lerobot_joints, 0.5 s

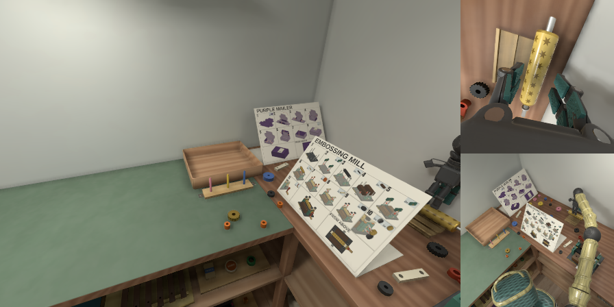R joints 102 19 57 36 120 83 -40, 1040 -290 89, 0 0 -100, 80 -60 0, 59. Torso joints 594. Base. Camera 127 49 598, 74 48 -47, 55 -84 0
{"j1.pos": 102.4, "j2.pos": 18.9, "j3.pos": 57.3, "j4.pos": 36.4, "j5.pos": 120.2, "j6.pos": 83.2, "j7.pos": -40.5, "grip.pos": 53, "t1.pos": 594.1, "forward.pos": 0.0, "left.pos": 0.0, "turn_left.pos": 0.0}

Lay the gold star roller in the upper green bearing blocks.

{"j1.pos": 100.9, "j2.pos": 20.4, "j3.pos": 56.8, "j4.pos": 40.3, "j5.pos": 118.7, "j6.pos": 78.9, "j7.pos": -39.0, "grip.pos": 53, "t1.pos": 594.1, "forward.pos": -0.1, "left.pos": 0.0, "turn_left.pos": 0.0}
